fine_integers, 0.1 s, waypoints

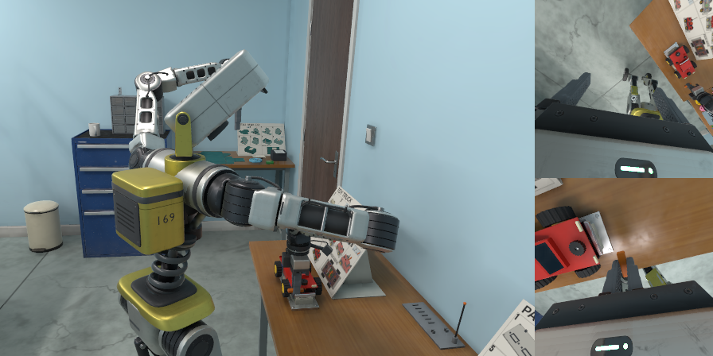R 300 -178 98, 0 0 -100, -61 -79 0, 12. L 421 312 518, 0 0 -100, 0 -100 0, 110. Base. Camera -478 -829 721, 67 69 -27, 72 -69 4
29975,-17810,9846,29738,-10064,45,1179,42051,31250,51778,-31413,-6,-7,11000,0,0,0

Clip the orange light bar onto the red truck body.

32718,-15566,12446,29614,-10505,-136,0,42084,31270,51764,-31417,-1,-3,11000,8,10,-1
